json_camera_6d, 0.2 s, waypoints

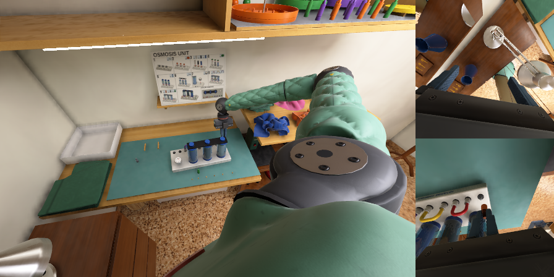R 103 -12 1010, 7 88 47, 97 -18 18, 8. L -644 305 156, 0 69 73, 73 -49 47, 110. Base. Head -43 46. Camera 839, 0 -69 -73
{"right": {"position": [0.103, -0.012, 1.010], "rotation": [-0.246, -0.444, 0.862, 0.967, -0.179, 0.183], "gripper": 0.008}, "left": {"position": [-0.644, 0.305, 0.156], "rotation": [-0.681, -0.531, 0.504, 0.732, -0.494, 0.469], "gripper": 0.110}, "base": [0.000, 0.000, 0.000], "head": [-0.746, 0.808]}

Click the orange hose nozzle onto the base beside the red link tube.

{"right": {"position": [0.097, -0.006, 1.017], "rotation": [-0.235, -0.442, 0.866, 0.969, -0.172, 0.176], "gripper": 0.000}, "left": {"position": [-0.643, 0.305, 0.156], "rotation": [-0.681, -0.532, 0.503, 0.732, -0.494, 0.469], "gripper": 0.110}, "base": [0.000, 0.000, 0.000], "head": [-0.730, 0.802]}
